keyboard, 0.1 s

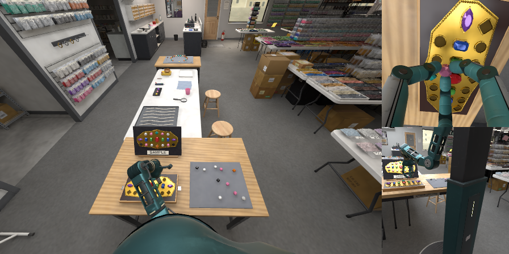R -200 749 317, 1 100 0, -38 0 -93, 15, tips 0 -16 152, 14 8 151, -14 8 151. Base. Head -19 45. Camera 833, 0 71 71, 100 0 0

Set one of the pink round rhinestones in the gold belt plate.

> a22 f3 w5 q1 x15
